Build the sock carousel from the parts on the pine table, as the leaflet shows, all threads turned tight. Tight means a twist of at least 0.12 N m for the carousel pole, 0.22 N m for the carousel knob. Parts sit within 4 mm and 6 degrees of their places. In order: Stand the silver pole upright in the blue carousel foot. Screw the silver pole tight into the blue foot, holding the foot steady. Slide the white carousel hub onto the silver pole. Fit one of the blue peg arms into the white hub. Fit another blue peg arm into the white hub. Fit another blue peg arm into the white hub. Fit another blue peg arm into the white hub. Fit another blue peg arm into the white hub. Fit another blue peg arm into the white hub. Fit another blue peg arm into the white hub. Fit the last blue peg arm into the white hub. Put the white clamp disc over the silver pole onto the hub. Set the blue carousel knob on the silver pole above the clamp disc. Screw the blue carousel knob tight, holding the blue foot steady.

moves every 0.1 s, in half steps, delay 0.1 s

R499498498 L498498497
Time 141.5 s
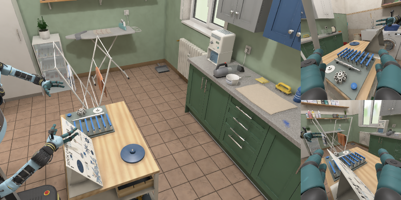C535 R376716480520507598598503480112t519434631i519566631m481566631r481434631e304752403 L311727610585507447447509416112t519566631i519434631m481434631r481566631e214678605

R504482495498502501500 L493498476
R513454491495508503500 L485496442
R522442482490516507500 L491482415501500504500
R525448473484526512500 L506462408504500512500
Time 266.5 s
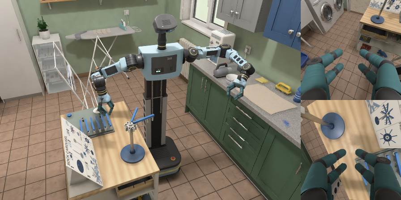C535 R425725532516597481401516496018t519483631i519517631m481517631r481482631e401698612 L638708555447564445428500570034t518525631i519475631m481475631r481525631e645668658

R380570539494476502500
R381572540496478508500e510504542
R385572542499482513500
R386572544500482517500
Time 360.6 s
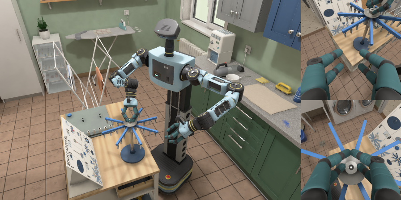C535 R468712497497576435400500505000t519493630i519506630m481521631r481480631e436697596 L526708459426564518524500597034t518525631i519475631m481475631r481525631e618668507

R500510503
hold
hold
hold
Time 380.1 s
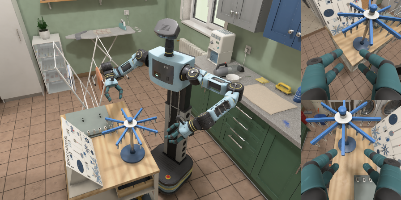C535 R439706548527572436408499460055t519464631i519536631m481536631r481464631e430712642 L525708459426564518524500597034t518525631i519475631m481475631r481525631e618668507

R511626536488516496500
R524634520485520496500e593550586
R530636511485522496500
R533636508483522497500 L485496513498500494500
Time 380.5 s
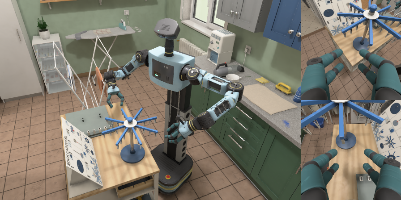C535 R440727553524566429405499468055t519464631i519536631m481536631r481464631e442719660 L526708460426564518524500597034t518525631i519475631m481475631r481525631e618668507

R533636508483524497500 L453490541496498481500
R533636508482524496500 L421484568491496467500
R531638510482524496500 L403478584488496462500
R534634500484522494500 L398476587487492460500
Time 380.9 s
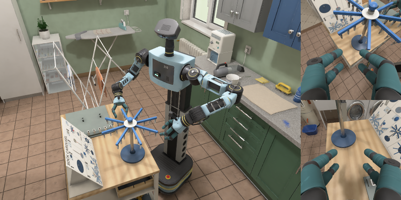C535 R445750554515558420402499481055t519464631i519536631m481536631r481464631e459725670 L517707466434573516523499597034t518525631i519475631m481475631r481525631e616670504

R540626481485520496500 L398476585488490462500
R548604451489516498500 L400476583491484463500
R554570417 L399476582493482463500
R558538392497506500500 L398478585493478463500e342508453
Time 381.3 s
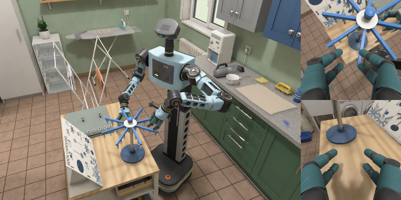C535 R452771549507550414400500492055t519464631i519536631m481536631r481464631e473730669 L500703480452587507517501599034t518525631i519475631m481475631r481525631e600678495

R561520378 L398478585496476463500
R560512374 L399480582497476465500
R559508372 L400486574498478467500
R550504391 L405498560499482474500
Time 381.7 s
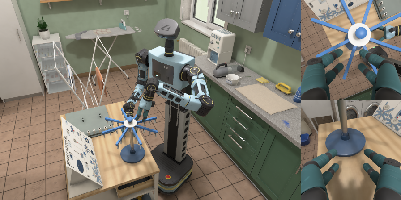C535 R462776529506550413400501494055t519464631i519536631m481536631r481464631e482737652 L483700494472596501503500600034t518525631i519475631m481475631r481525631e572678488

R535500431 L414510541
R518496470 L433516523501496494500
L462512512
L485506506
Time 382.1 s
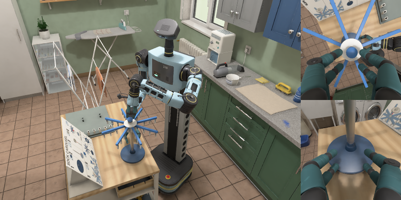C535 R467776518506550414400501494055t519464631i519536631m481536631r481464631e486739638 L469702500482598499497500600034t518525631i519475631m481475631r481525631e551676491

hold
hold
hold
hold
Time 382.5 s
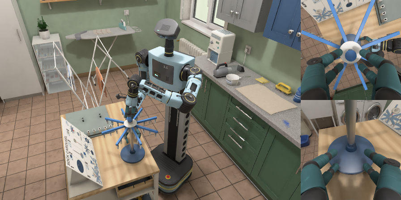C535 R467776517506550414400501494055t519464631i519536631m481536631r481464631e486739638 L468702500481598500497500600034t518525631i519475631m481475631r481525631e549676492

hold
R498500501
hold
R498500501
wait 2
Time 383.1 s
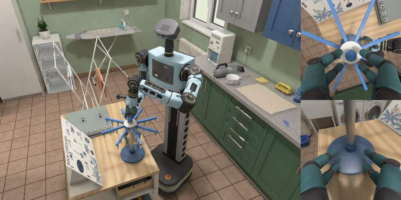C535 R467776517506550414400501494055t519464631i519536631m481536631r481464631e486739638 L468702500481598500498500600034t518525631i519475631m481475631r481525631e549676492

R501500474 L501498504503478493500
R503502449498498501500 L501502504505458487500e477480506
R504504433 L500518503508442480500e476474507
R504508440 L498536501507440478500
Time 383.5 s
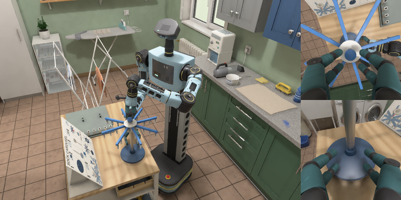C535 R467776512506549413400500493055t519464631i519536631m481536631r481464631e485739634 L468702500486599499483498599034t518525631i519475631m481475631r481525631e548675492

R504510460 L498550501504438478500
R503512480 L500552503502442479500
R502514496 L501536504500458486500
R501514502 L501518504
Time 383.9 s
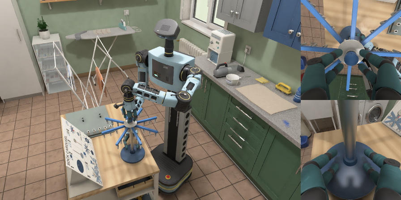C535 R467778505507549413400500493055t519464631i519536631m481536631r481464631e484738626 L468711500499600500450500586034t518525631i519475631m481475631r481525631e543674494

hold
R501508502
hold
hold
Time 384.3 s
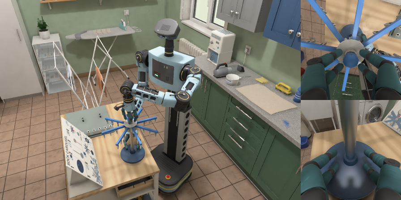C535 R468779505507549413400500493055t519464631i519536631m481536631r481464631e483738626 L468712500501600499445501583034t518525631i519475631m481475631r481525631e542675494

hold
Rr500499500
L501498502500496500500t500496500i500505500m500504500r500496500
L500498500501480502500
L500498500501462502500t500496500
L500500500500448500500i500505499m500506499r500495499
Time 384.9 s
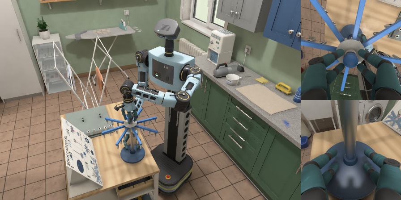C535 R468779505506549413400500493055t519464631i519536631m481536631r481464631e483738626 L468712500500600499440501580027t518522631i519479631m481478631r481522631e542675494

L500500500500442500500t500497500i500505500m500505500r500496500
L500500503500440500500t500496500i500505500m500505500r500496500
L500500503500442500500i500504500m500504500r500497500
L501500502500460500500t500496500i500505500m500505500r500496500
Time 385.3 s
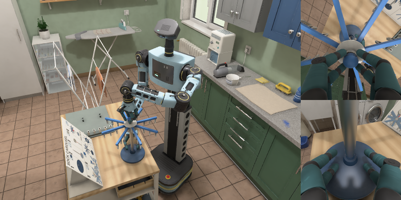C535 R468779505506549413400500493055t519464631i519536631m481536631r481464631e483738626 L468712500500600500417500555018t518518631i519484631m481483631r481518631e542676495

Lt500496500i500505500m500505500e502494499
L500498500500494500500i500499500m500499500r500496500
Lt500496501r500501501
hold
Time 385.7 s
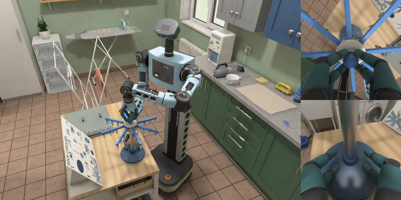C535 R468779505506549413400500493055t519464631i519536631m481536631r481464631e483738626 L468712500500600500410500544012t518514631i519486631m481485631r481515631e542675494

L500500500500508500500t500495500
L501500502500548500500t500496498i500509497m500510497r500492497
L501500502500596500500t500493496i500516494m500517494r500484494
L501500502500632500500t500491495i500518493m500519492r500482493
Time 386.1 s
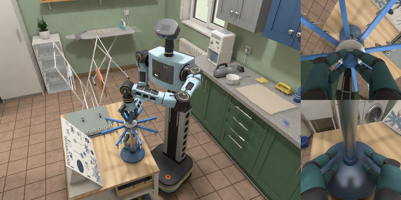C535 R468779505506549413400500493055t519464631i519536631m481536631r481464631e483738626 L468712500500600500417500556007t518510631i519487630m481486631r481513631e542675494

L500498500500644500500t500490495i500517493m500518492r500483493
L500498500500648500500t500489494i500517491m500519490r500482491e503486498
L500498500500648500500i500518491m500520490r500481490
L500498500500648500500
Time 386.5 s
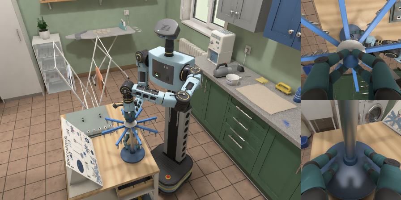C535 R468779505506549413400500493055t519464631i519536631m481536631r481464631e483738626 L468712500500600499486501599003t519509629i519490630m481488630r481512630e542675494

L500498500502648499500
L500498500502648499500
L500498500502650499500
L500498500500648500500e502492499
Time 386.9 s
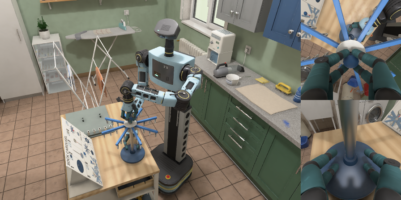C535 R468779505506549413400500493055t519464631i519536631m481536631r481464631e483738626 L468712500500600500567500574003t520509629i519490630m481489630r481512630e542674494

L500498500500648500500
L500498500500648500500
L500498500502648499500
L500498500502648499500m501518491e500492500
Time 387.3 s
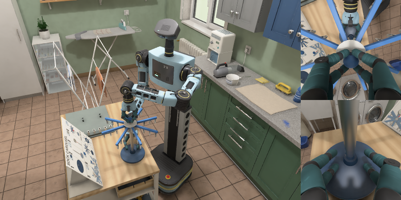C535 R468779505506549413400500493055t519464631i519536631m481536631r481464631e483738626 L468712500500600499600500496003t520509629i519490630m481489630r481512630e542673494

L498498501502648499500
L500498500500648500500
L500498500500648500500
L500498500500648500500
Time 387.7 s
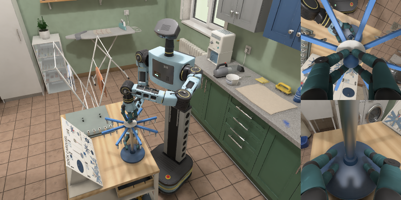C535 R468779505506549413400500493055t519464631i519536631m481536631r481464631e483738626 L468712500500600500561500421003t520509629i519490630m481489630r481512630e543672494

L498498501499650498500e500490500
L498498501499650498500
Rm500499501 L498498501500648500500
L498498501502648499500
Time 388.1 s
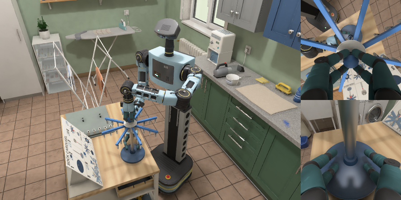C535 R468779505506549413400500493055t519464631i519536631m481536631r481464631e483738626 L468712500500600499477499403003t520509629i519490630m481489630r481511630e543671494

L498498501502648499500t498490496i501518491m501518491r501481490
L498498501500648500500
Rr500500501 L498498501500642500500t499492497i501514494m501514494r501485493e502492499
L498498501500604500500t500497499i500505498m500505498r500495498
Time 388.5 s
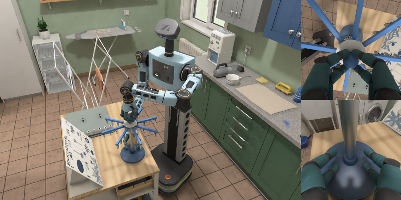C535 R468779505506549413400500493055t519464631i519536631m481536632r481464631e484738626 L468712500500600500411500455004t519509630i519490630m481489630r481511630e542671494

Rm500499500 L498498501500562500500t500501500i500499500m500499500r500501500
Lt500503500i500497500m500497500r500503500
Rm500500499 Lt500505500i500496500m500496500r500505500
Lt500509500i500494500m500494500r500507500
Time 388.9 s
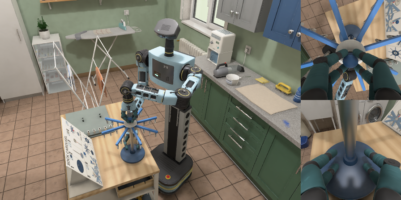C535 R467779505506549413400500493055t519464631i519536631m481536632r481464631e483738626 L468712500500600500400500491009t520512630i519486630m481486631r481514630e543670494

Lt499508501i500493500m500493500
Li500493500m500493500r500504501
L503500500500492500500i500497501m500498501
L503500500500452500500i500500501
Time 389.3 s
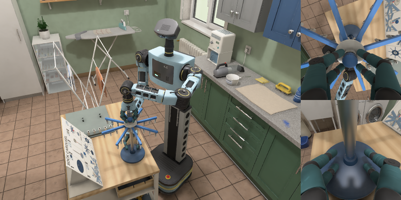C535 R468779505507549413400501492055t519464631i519536631m481536631r481464631e483738626 L468712500500600500400500491025t519520631i519479631m481478631r481520631e543670494

Rr500499500 L501500502498404501500i500501500m500501500
L500498500498368501500i500501500
L500498500500354500500e500498500
L501498502500352500500
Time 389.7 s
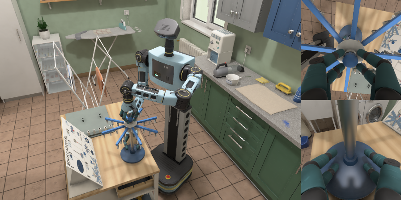C535 R468779505507549413400501492055t519464631i519536631m481536631r481464631e483738626 L468712500500600499420500440025t519520631i519479631m481479631r481521631e543671494

Rm500499501 L501500502500350500500
L501500502500350500500
L500500500500350500500
L500500500500352500500e498504501
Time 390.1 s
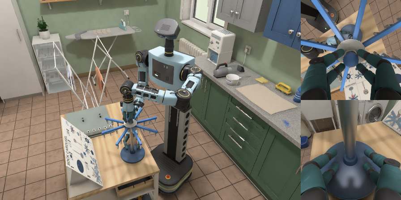C535 R467779505507549413400500493055t519464631i519536631m481536631r481464631e483738626 L468712500500600500496500400025t519520631i519479631m481479631r481521631e543671494

L500500500500352500500
L503500500500352500500
L503500500500350500500e500504500
L503500500498350501500
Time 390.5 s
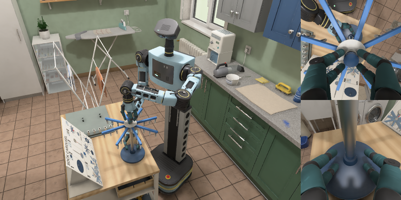C535 R467779505506549413400500493055t519464631i519536631m481536631r481464631e483738626 L468712500500600500574500433025t519520631i519479631m481479631r481521631e542672494

L500500500498350501500
L500500500500352500500e498504501
L500500500500352500500
L501500502500352500500
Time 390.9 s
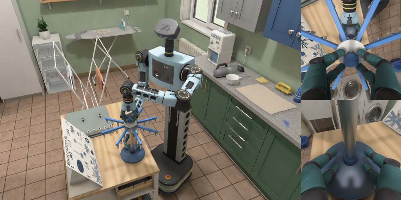C535 R467779505506549413400500493055t519464631i519536631m481536631r481464631e483738626 L468712500501600500599500515025t519520631i519479631m481479631r481521631e542673494

L501498502498350501500e500500500
L501498502498350501500
Rm500500499 L502500499498350501500
L500500500498352501500
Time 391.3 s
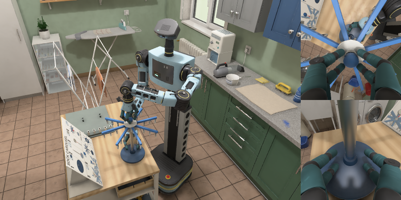C535 R467779505506549413400500493055t519464631i519536631m481536631r481464631e483738626 L468712500501600499551500586025t519520631i519479631m481479631r481521631e542673494

Rr500500499 L500500500498352501500
L501500502498352501500e498506501
Rm500500501 L501500502498350501500t500496500i500505500m500505500r500495500
Rm500500501 L501500502498350501500
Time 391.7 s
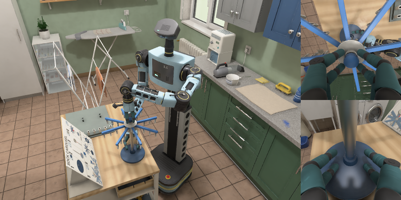C535 R467779505507549413400500493055t519464631i519536631m481536630r481464630e483738625 L468712500500600499467501594025t519520631i519479631m481479631r481521631e542675494

Rr500500501 L501500502500358500500t500496500i500505500r500495500e498502501
L501500502500400500500t500496500i500505500m500505500r500495500
L501500502500448500500t500496500i500505500m500505500r500495500
Rr500500501 Lt500496500i500505500m500505500r500499500
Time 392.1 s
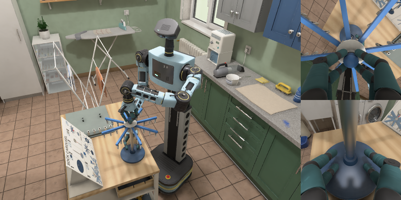C535 R468779505506549413400500493055t519464631i519536631m481536631r481464631e483738626 L468712500501600500412501547013t519515631i519486631m481485631r481515631e542675494

Lt500500501i500501500m500501500r500499500
Lt500496498i500509496m500509496r500490496
L500500500500508500500t500491496i500515493m500515493r500483493
L500500500500548500500t500490495i500515493m500515493r500483492
L500498500500596500500
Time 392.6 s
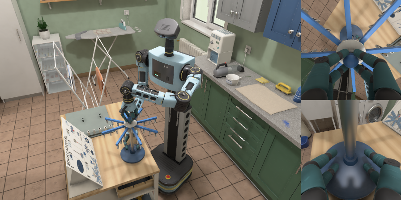C535 R468779505507549413400500493055t519464631i519536631m481536631r481464631e483738626 L468712500501600500411501545007t519512630i519489631m481488630r481512631e542675494

L500498500500632500500t500493497r500485493
L500498500500644500500t500492497i500516492m500516493r500483492
L500498500500648500500t499491496i500519491m500518492r500481491
L500498500502648499500t499489495i500520489m500519490r500479489e502488499
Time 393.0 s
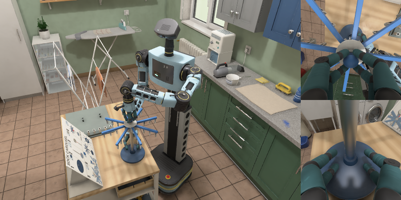C535 R468779505507549413400500493055t519464631i519536631m481536631r481464631e483738626 L468712500500600499455501589006t519511629i519489630m481489630r481512631e542675494

L500498500502648499500i500520490
L500498500502648499500
L501498502502648499500i500519490m500518491
L501498502502648499500
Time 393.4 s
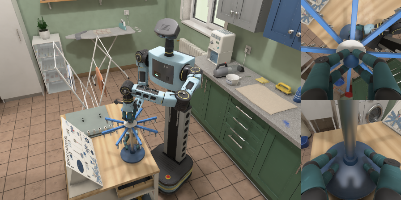C535 R468779505507549413400500493055t519464631i519536631m481536631r481464631e483738626 L468713500500600499540500592004t519511629i519490630m481490630r481512631e542674494

L501498502500648500500e502494499
L501498502500648500500
L502498499500648500500
L500498500502648499500
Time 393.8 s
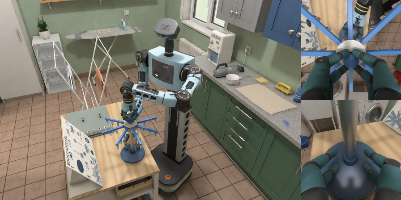C535 R468779505507549413400500493055t519464631i519536631m481536631r481464631e483737626 L468713500500600499596500528004t519511629i519490630m481490630r481511630e543673494

L500498500502648499500e500492500
L500498500502650499500
L502498499500650500500
L502498499500648500500
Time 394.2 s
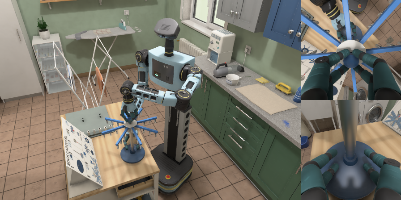C535 R468779505507549413400500493055t519464631i519536631m481536631r481464631e483737625 L468713500500600500583500444005t519511629i519490630m481490630r481511630e543672494

L500498500500648500500
L500498500499648498500e500492500
L500498500499648498500
L500496500499648498500
